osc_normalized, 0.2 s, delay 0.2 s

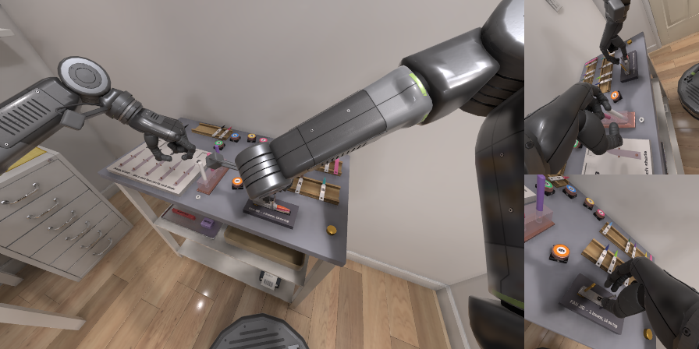R 436 -79 71, 3 -1 -100, 88 -47 3, 17, tips 15 31 125, 24 63 125, 6 63 125, -10 40 66, -22 39 60. L 524 156 139, 0 -6 -100, 6 100 -6, 13, tips 17 -27 106, 18 -67 107, 7 -43 74, -9 -40 66, -21 -39 59. Base. Head -8 38. Camera 142 -10 448, 70 -11 -71, -14 -99 2

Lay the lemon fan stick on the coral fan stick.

[0.141, -0.222, 0.004, -0.002, 0.002, 0.361, 0.65, 0.000, 0.000, 0.000, 0.000, 0.000, 0.000, 0.000, 0.000, 0.000, 0.000, 0.000, 0.000, 0.000, 0.000, 0.000, -0.001, -0.003, 0.001, 0.000, 0.000, 0.000, 0.73, 0.000, 0.000, 0.000, 0.000, 0.000, 0.000, 0.000, 0.000, 0.000, 0.000, 0.000, 0.000, 0.000, 0.000, 0.000, 0.000, 0.000, 0.000, 0.000, 0.000]
